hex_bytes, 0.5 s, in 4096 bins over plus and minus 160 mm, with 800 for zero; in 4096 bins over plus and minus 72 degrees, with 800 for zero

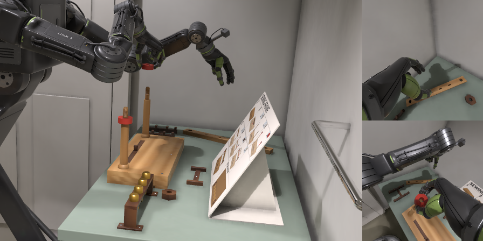R -104 240 1656, -11 95 28, 92 -1 40, 34, tips 16 24 124, 24 72 126, 7 73 125, -11 43 56, -22 41 51. L 191 304 1783, 29 94 -19, -53 -1 -85, 54, tips 15 -13 124, 24 -81 125, 7 -81 125, -10 -41 66, -22 -39 59. Base. Camera 547, 2 25 97, 100 -7 0

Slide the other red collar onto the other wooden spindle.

7C18178B4800800800CD98008008008008008008008008008008008008008008008058087FF800800800705800800800800800800800800800800800800800800800801804801
